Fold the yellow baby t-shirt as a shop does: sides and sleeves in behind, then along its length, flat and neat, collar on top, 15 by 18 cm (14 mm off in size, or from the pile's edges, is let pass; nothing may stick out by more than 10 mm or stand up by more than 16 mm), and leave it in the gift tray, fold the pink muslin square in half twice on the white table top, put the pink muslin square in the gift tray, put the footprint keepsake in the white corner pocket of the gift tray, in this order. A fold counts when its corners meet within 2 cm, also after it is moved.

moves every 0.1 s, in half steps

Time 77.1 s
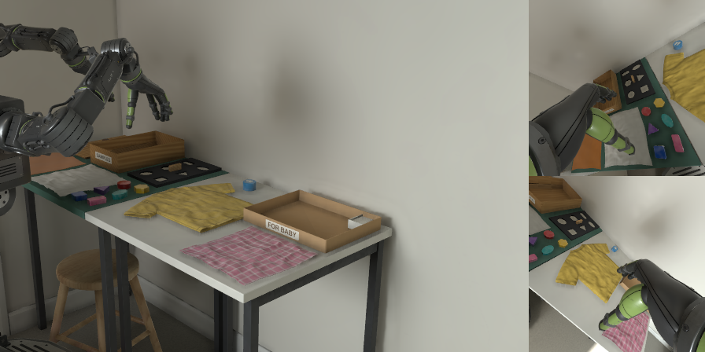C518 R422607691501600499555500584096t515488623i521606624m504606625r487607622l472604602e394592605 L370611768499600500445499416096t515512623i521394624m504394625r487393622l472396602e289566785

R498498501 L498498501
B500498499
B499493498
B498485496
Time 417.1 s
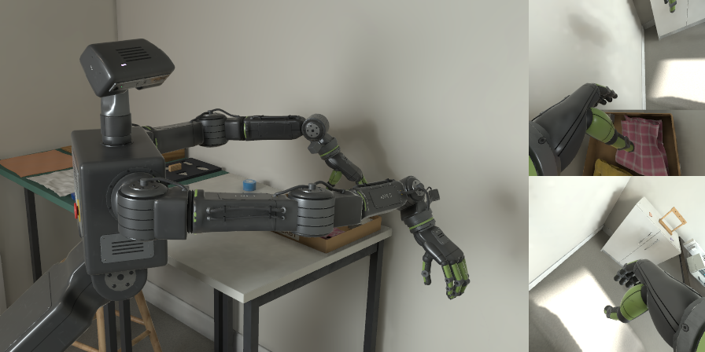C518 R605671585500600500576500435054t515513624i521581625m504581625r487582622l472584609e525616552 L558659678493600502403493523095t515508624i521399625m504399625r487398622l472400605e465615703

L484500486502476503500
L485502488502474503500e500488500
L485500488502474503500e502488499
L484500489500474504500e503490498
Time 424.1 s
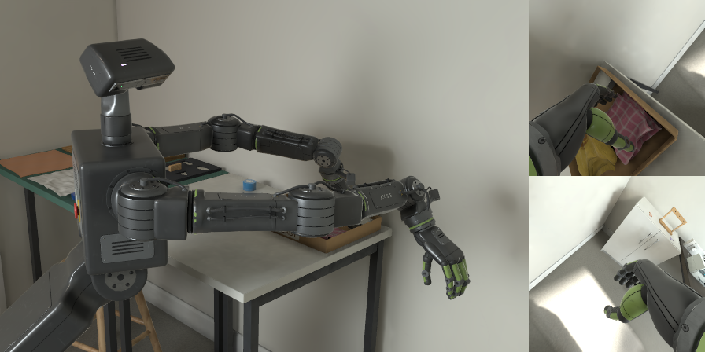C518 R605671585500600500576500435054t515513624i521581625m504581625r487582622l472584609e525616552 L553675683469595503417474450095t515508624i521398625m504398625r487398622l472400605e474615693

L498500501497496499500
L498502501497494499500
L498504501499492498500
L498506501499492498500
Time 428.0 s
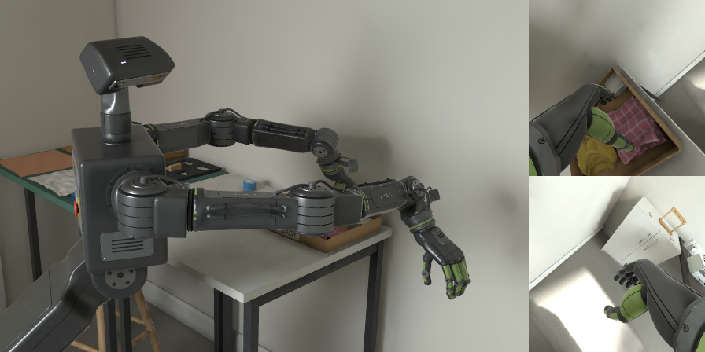C518 R605671585500600500576500435054t515513624i521581625m504581625r487582622l472584609e525616552 L554669685479598497423482439095t515508624i521400626m504398625r487398622l472400605e471612696

L500482526501494490500
L500484526502494492500
L502484527503494489500
L502484527503494489500
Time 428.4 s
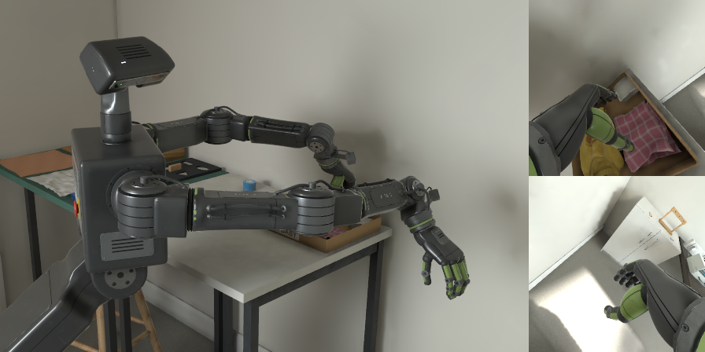C518 R605671585500600500576500435054t515513624i521581625m504581625r487582622l472584609e525616552 L555665691487599497425489435095t515508624i521400626m504398625r487398622l472400605e468611700

L501486525502494492500
L501488525502494492500e494492506
L502490527502496492500
L503490524502496492500
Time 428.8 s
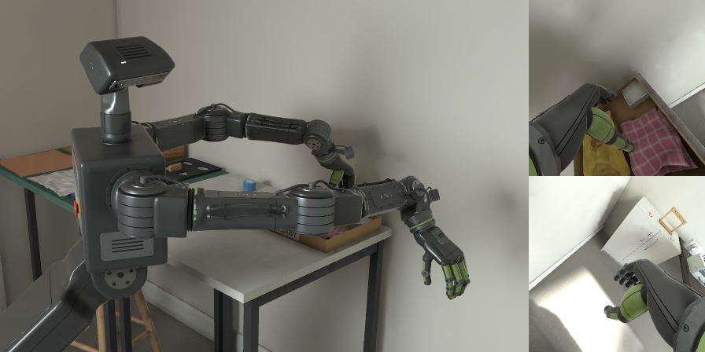C518 R605671585500600500576500435054t515513624i521581625m504581625r487582622l472584609e525616552 L557663697494600499427495432095t515508624i521400626m504398625r487398622l472400605e466610702

L502494522502494492500
L501496521503496493500
L502496518501498494500
L502496515500498496500
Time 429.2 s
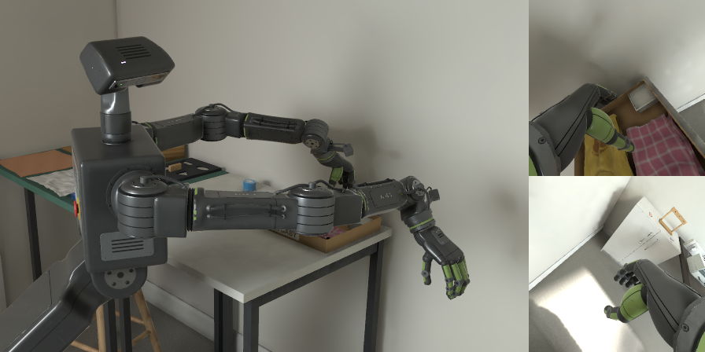C518 R605671585500600500576500435054t515513624i521581625m504581625r487582622l472584609e525616552 L558662702499600500429499430095t515508624i521400626m504398625r487398622l472400605e465610703

L501496509501498497500
hold
hold
hold
hold
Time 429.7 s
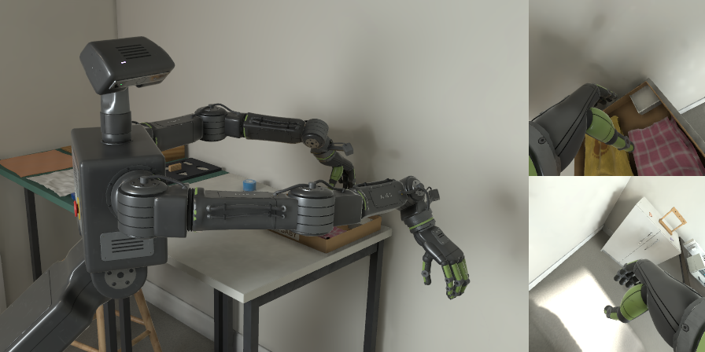C518 R605671585500600500576500435054t515513624i521581625m504581625r487582622l472584609e525616552 L558662703500600500429500429095t515508624i521400626m504398625r487398622l472400605e464611703

L495500489499500503500t500493500i500501499m500506500r500506500l500505502
L494500478498500504500t500487500i500508499m500512500r500512500
L495502473496502505500i500507499m500511500l500505502
L495504470496502505500t500496500i500506499m500505500r500505500l499502501
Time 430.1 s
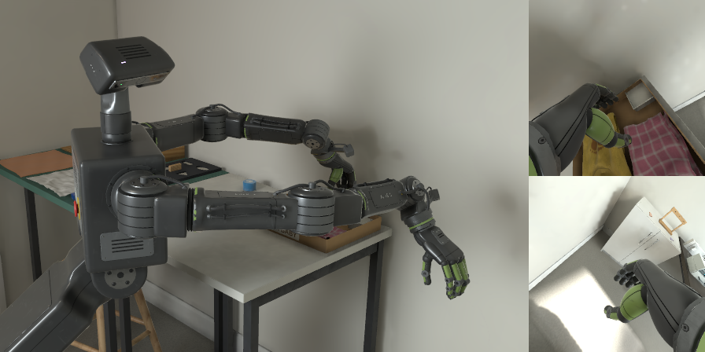C518 R605671585500600500576500435054t515513624i521581625m504581625r487582622l472584609e525616552 L557662700498600498429497430074t515497624i521408626m504408625r488409622l473408608e465611703

L494504468495502508500t500497500i500497500m500502500r500502500
L493504466495502508500t500499500i500502500
L493506466495502508500
L492508465494504509500t500501500m500501500
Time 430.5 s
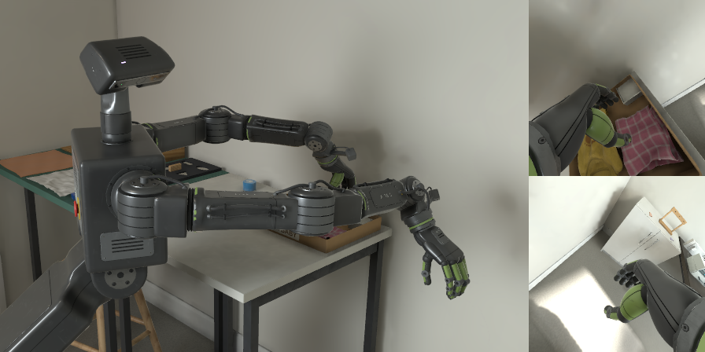C518 R605671585500600500576500435054t515513624i521581625m504581625r487582622l472584609e525616552 L556664692491599494428490431070t515495624i521410626m504410625r488410622l472408608e467611700

L493510466494504509500
L494512471494502509500
L495514473494502509500
L494514475494504509500
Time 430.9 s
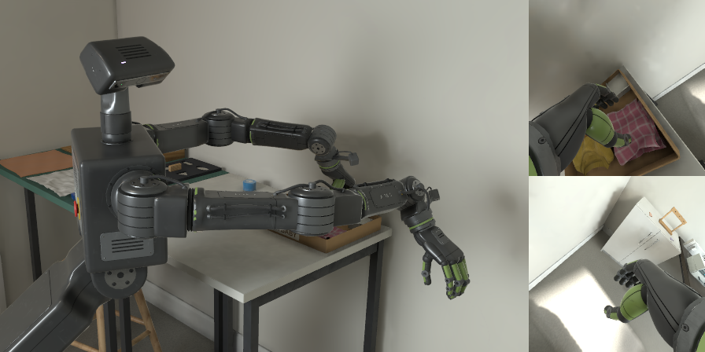C518 R605671585500600500576500435054t515513624i521581625m504581625r487582622l472584609e525616552 L555668685484598490428482434071t515496624i521410626m504410625r488410622l472408608e470613698

L494516478494504509500e511500488
L495518480495504508500e510502486
L496518482497502507500
L494522483497502507500
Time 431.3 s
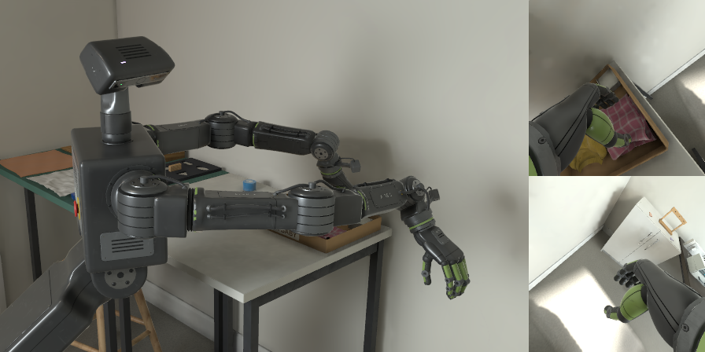C518 R605671585500600500576500435054t515513624i521581625m504581625r487582622l472584609e525616552 L554672681478597487427475436071t515496624i521410626m504410625r488410622l472408608e472614695

L494522487494502506500
L495522489494502506500
L496520493497502507500
L498516497
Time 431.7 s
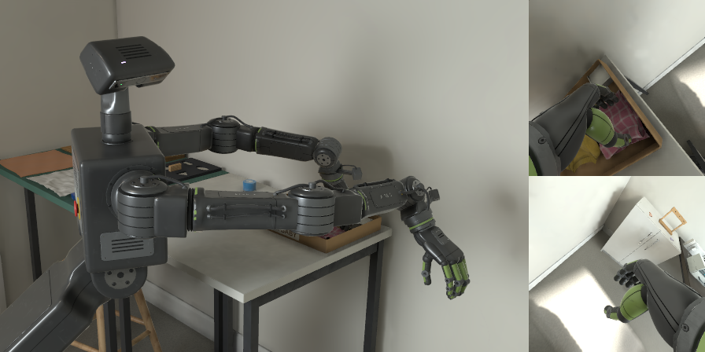C518 R605671585500600500576500435054t515513624i521581625m504581625r487582622l472584609e525616552 L553677679473595484428469438071t515496624i521410626m504410625r488410622l472408608e473616693

L497514499498502501500
L497512499
L497508499
L499506498
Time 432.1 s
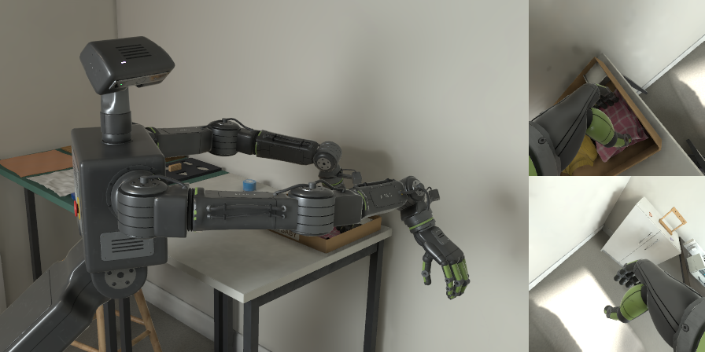C518 R605671585500600500576500435054t515513624i521581625m504581625r487582622l472584609e525616552 L553680679473595484427469439071t515496624i521410626m504410625r488410622l472408608e473618693

L499506498
L497504499
Li501500500
hold
hold
